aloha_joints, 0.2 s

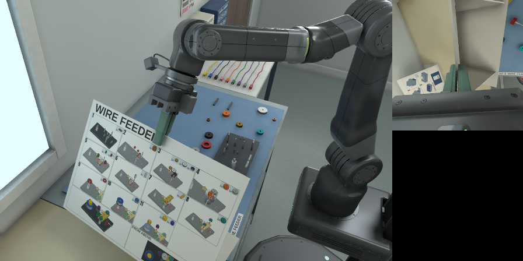R joints -37 23 62 21 73 45, 509 357 1200, 9 49 -87, -16 -85 -50, 3. Torso joints 440. Base. Camera 253 843 1688, 26 -72 -64, -92 -39 7
[-0.645, 0.408, 1.074, 0.361, 1.275, 0.790, 0.02, 0.440, 0.000, 0.000, 0.000]

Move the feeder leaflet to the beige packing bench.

[-0.703, 0.452, 1.011, 0.371, 1.296, 0.766, 0.00, 0.440, 0.000, 0.000, 0.000]
